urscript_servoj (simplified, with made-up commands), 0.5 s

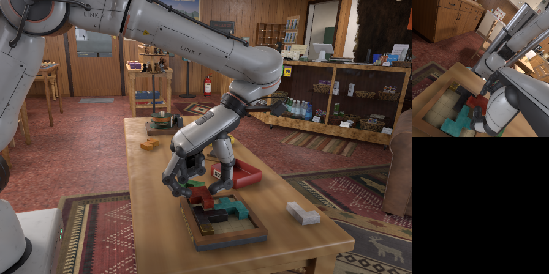R joints 6 23 88 -53 134 127, 486 -78 47, 2 -1 -100, -100 4 -2, 21, tips 25 37 155, 24 95 157, 9 64 89, -15 61 80, -31 59 73. Torso joints 330. Base. Camera 307 -614 361, 32 90 -31, 95 -32 3
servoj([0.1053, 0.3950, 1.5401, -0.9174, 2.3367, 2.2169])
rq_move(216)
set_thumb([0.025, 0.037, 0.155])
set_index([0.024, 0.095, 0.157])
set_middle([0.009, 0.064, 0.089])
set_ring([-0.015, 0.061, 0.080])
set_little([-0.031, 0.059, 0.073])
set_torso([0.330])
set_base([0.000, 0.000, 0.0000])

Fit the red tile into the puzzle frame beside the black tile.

servoj([0.1015, 0.4143, 1.5341, -0.9401, 2.3555, 2.1820])
rq_move(244)
set_thumb([0.026, 0.055, 0.148])
set_index([0.027, 0.079, 0.150])
set_middle([0.009, 0.063, 0.089])
set_ring([-0.015, 0.062, 0.079])
set_base([0.000, 0.000, -0.0005])
